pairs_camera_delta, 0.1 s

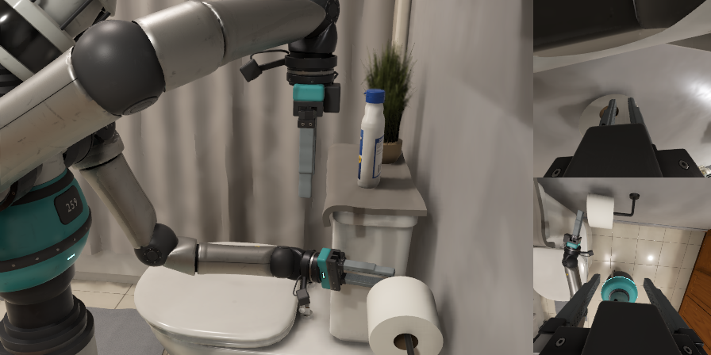R 59 -1 698, 0 94 35, -14 34 -93, 80. L 238 196 944, 90 6 -44, -19 -84 -51, 21. Camera 742, 0 -94 -35

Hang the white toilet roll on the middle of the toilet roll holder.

L: position x=+0 y=+0 z=+0 rotation rx=+0.0 ry=+0.0 rz=+0.0 grip=-5
